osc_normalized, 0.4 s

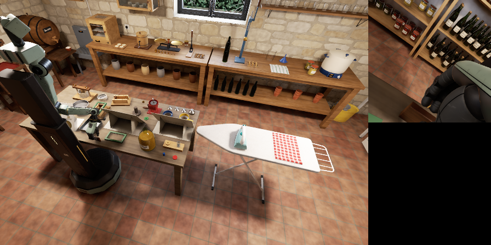R 31 -229 62, 0 0 -100, -100 9 0, 25, tips 20 34 148, 31 78 150, 8 78 150, -14 48 79. Base. Camera -851 -1315 1447, 68 15 -72, 24 -97 3

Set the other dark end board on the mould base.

[0.000, -0.002, -0.068, 0.000, 0.000, 0.000, 0.76, 0.001, 0.019, 0.000, 0.000, -0.034, 0.000, 0.000, -0.038, 0.000, 0.000, 0.000, 0.000, 0.000, 0.000, 0.000]
